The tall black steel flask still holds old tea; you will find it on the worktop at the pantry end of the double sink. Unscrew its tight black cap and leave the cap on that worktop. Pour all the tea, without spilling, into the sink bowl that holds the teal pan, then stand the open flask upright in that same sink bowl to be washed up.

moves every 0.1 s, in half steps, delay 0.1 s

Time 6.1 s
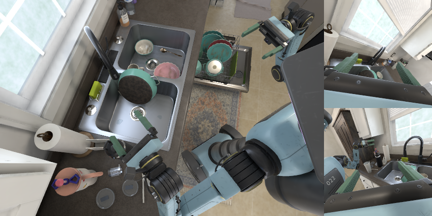C571 R582633355414507450450501587110e657697366 L465629280440507579570458557110e507691203

hold
R500494500 L500494500
R500482500e500482500 L500482500e500480500
R500464500e500464500 L500464500e500464500
R500452500e499454502 L500452500e498454500
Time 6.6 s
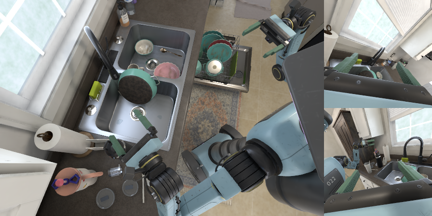C571 R582628355414507450450501587110e657692366 L465624280440507579570458557110e507686203

R500450500e499452504 L500450500e494450499
R500456500e500456502 L500456500e498456499
R500462500e502462500 L500462500e502462500
R500472500e502468493 L500470500e509470502
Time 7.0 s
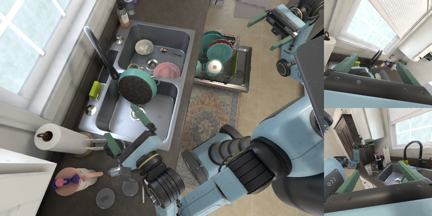C571 R582618355414507450450501587110e657683367 L465614280440507579570458557110e506676203

R500486500e502484491 L500486500e511486502
hold
hold
hold
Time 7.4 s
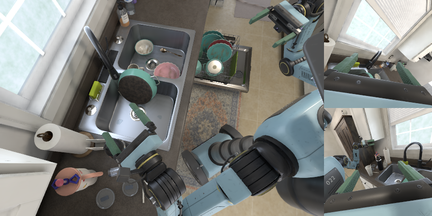C571 R582617355414507450450501587110e657681366 L465613280440507579570458557110e508674203

hold
hold
L498498500
L496494499502498501500
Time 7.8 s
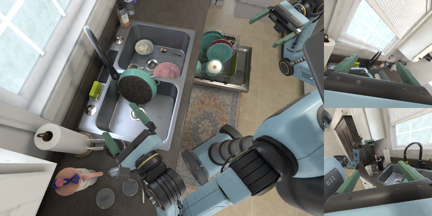C571 R582616355414507450450501587110e657680366 L465613280440507579570458557110e507674203

L491488498507496502500
L487480499509494502500e494494499
L481474498511494503500e493488496
L479468499514492505500e491488496
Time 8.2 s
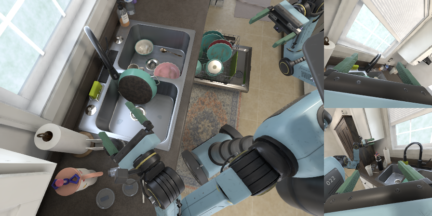C571 R582616355414507450450501587110e657680366 L462609280437501577569456557110e506673203

L477462497516490508500e490488500
L475454498519490510500e490488500
L474450496519490512500e488486501
L476444495522490515500e487484499
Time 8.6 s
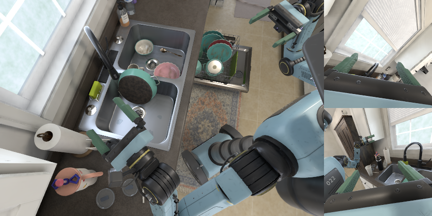C571 R582616355414507450450501587110e657680366 L457599280432487572568453556110e504670203

L481438496525492517500e485482499
L483434498523494519500e485480499
L489430498524494523500e484478502
L497428503523498527500e484478500
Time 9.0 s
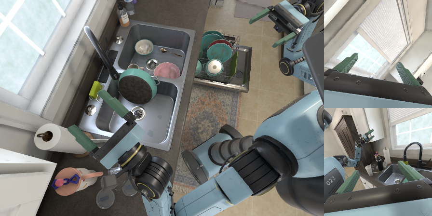C571 R582616355414507450450501587110e657680366 L453585279432464564572453551110e500665203

L506428509522502532500e484476500
L516430515519504535500e482472502
L526434522513508536500e482470502
L538442530509512539500e482468502
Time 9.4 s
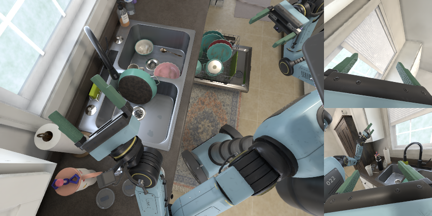C571 R582616355414507450450501587110e657680366 L456569283446440560584466542110e496659203

L547454540504516540500e483468504
L552468553494518543500e483466504
L558482562486522543500e483462504
L561502572477524541500e483462504
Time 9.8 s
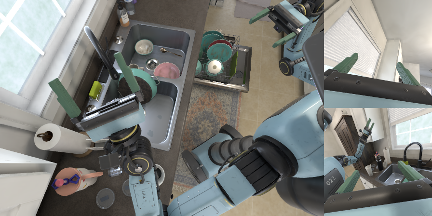C571 R582616355414507450450501587110e657680366 L468562294476430568595496529110e492651204

L560520576469524541500e483460506
L554536577460522539500e484458504
L544552572451518535500e486454503
L525566562442512531500e487454505
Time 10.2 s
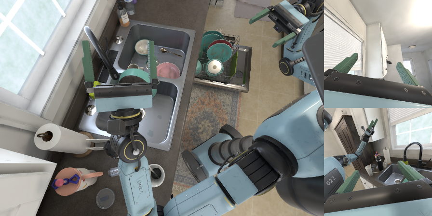C571 R582616355414507450450501587110e657680366 L480570310507451587595529509110e489642205

L502576551434506526500e487452507
L478582536431496519500e489448507
L457592525426484510500e493446504
Re502498500 L448602517423474496500e492444508
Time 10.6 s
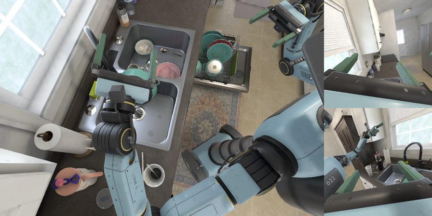C571 R582616355414507450450501587110e657680366 L476588319509502600590542491110e487631206

L464602515430470482500e492444510
L489598513444472472500
L504590507456472470500
Re500500498 L503584497462470470500e502460500
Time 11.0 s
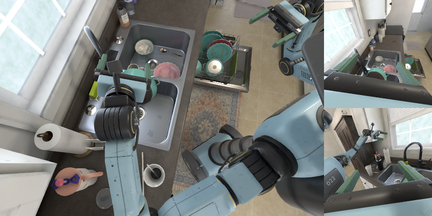C571 R582616355414507450450501587110e657680366 L472610321493545589597523496110e486622208

L497580486467466473500e507456496
L489582474467458473500e510462489
L485578463470456477500e510468491
L479568456474456479500e513468487
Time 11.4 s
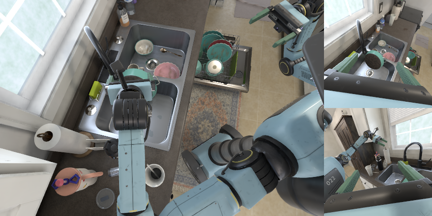C571 R582616355414507450450501587110e657680366 L470626316480567571598506521110e487614206

L475560448479454482500e516470482
L476556442482454484500e518474479
L475552438485452487500e519476477
L476548434487452489500e520480479
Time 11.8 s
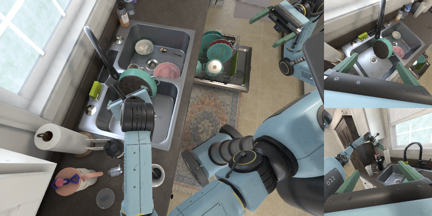C571 R582616355414507450450501587110e657680366 L464639304467579552585501553110e491608202

L475542432489452490500e518486479
L477538431492454492500e518490479
L480534433494456493500e518492481
L484532436495458495500e516496482
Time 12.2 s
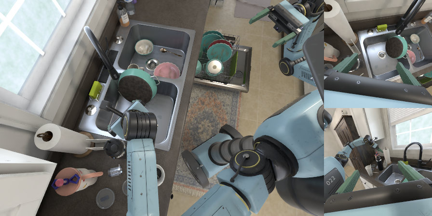C571 R582616355414507450450501587110e657680366 L459647289457584533561500579110e495606197

L487528437497458497500e516498482
L488526441497462497500e516496482
L491524445497466497500e514500482
L494520452500470498500e513502485
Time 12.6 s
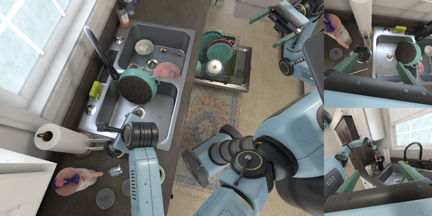C571 R582616355414507450450501587110e657680366 L457653276451586518535501594110e499605193

L495518456500472500500e513502485
L496516460500476500500e512502489
L498514467500480498500e510502489
L500512473500482500500e508502490
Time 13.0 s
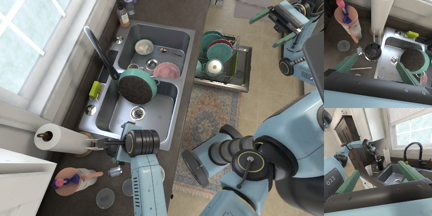C571 R582616355414507450450501587110e657681366 L456656267449586509517500598110e502606190

L499508480500486500500e506502490
L499506486500490500500e503502495
L500504490e503502497
L501502496500498500500
